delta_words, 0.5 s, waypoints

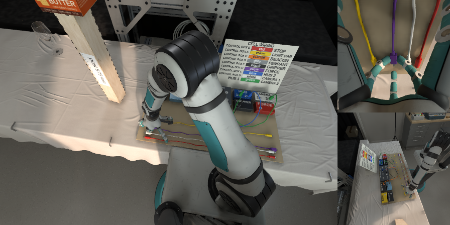R -92 840 347, -6 100 1, -90 -5 -43, 112, tips 0 -118 127, 112 -37 129, 9 10 145, -35 48 147, -14 -5 145. Base. Camera 869, 0 88 47, 100 0 0

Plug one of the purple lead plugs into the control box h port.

R left 57 up 68 near 1 tipaway 0 close 15t500500500m492492494r500500500l507506496 B500500500
